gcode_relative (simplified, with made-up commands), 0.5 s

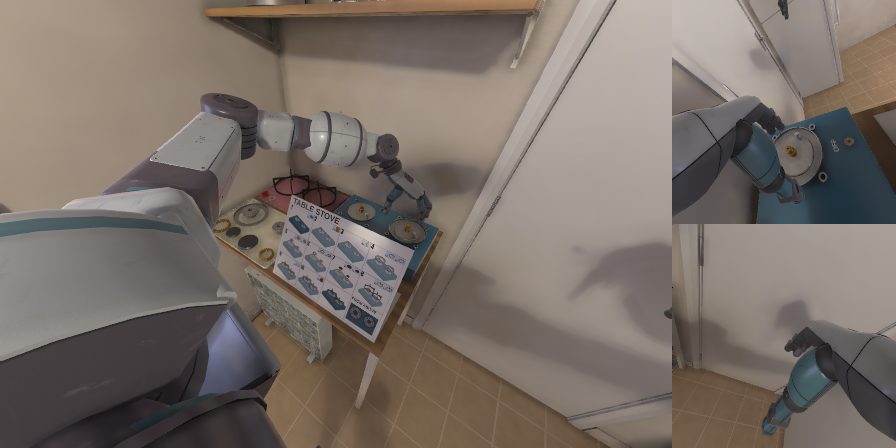R 673 -288 245, 0 0 -100, 100 0 0, 119, tips 21 -14 152, 30 130 154, 6 130 155. L 722 333 163, -1 0 -100, -42 91 0, 109, tips 22 6 153, 30 -122 155, 6 -125 154. Base. Head 45 42. Camera 98 58 689, 52 53 -67, 71 -71 0

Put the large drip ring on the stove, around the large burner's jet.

T2 G91 G1 X-57.0 Y103.1 Z3.7 A0.2 B-0.3 C17.2 S106.4
T2 M100 (middle) 0.0 3.1 0.0
